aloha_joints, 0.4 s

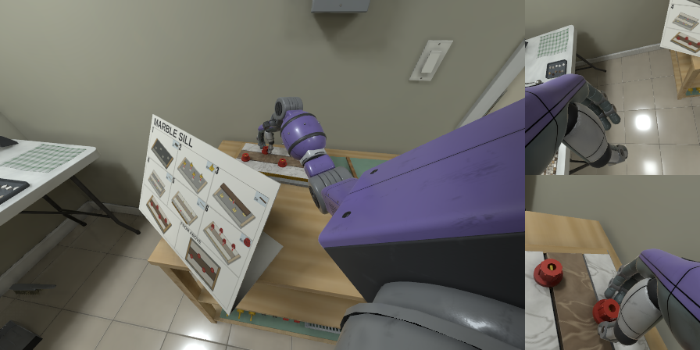R joints 62 39 17 70 29 -79 -11, 563 -549 51, -2 0 -100, 96 -28 -2, 32, tips 14 23 124, 24 70 125, 6 70 125, -10 41 59. L joints 150 28 -80 34 90 -115 -19, 558 292 435, -37 20 -91, -79 44 42, 30, tips 15 -24 125, 23 -69 125, 6 -69 125, -10 -40 66. Torso joints 392. Base. Head -49 41. Camera 154 -63 459, 50 -56 -66, -75 -66 0
[2.619, 0.487, -1.390, 0.599, 1.574, -2.007, -0.334, 0.31, 0.015, -0.024, 0.125, 0.023, -0.069, 0.125, 0.006, -0.069, 0.125, -0.010, -0.040, 0.066, 1.089, 0.678, 0.301, 1.230, 0.501, -1.386, -0.190, 0.34, 0.014, 0.023, 0.124, 0.024, 0.070, 0.125, 0.006, 0.070, 0.125, -0.010, 0.041, 0.059, 0.392, 0.000, 0.000, 0.000, -0.847, 0.721]

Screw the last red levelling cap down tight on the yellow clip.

[2.619, 0.487, -1.390, 0.601, 1.574, -2.007, -0.333, 0.31, 0.015, -0.024, 0.125, 0.023, -0.069, 0.125, 0.006, -0.069, 0.126, -0.010, -0.040, 0.066, 1.359, 0.785, 0.184, 0.748, 0.888, -1.463, -1.029, 0.37, 0.015, 0.021, 0.124, 0.024, 0.071, 0.126, 0.006, 0.072, 0.126, -0.010, 0.040, 0.066, 0.392, 0.000, 0.000, 0.000, -0.845, 0.721]
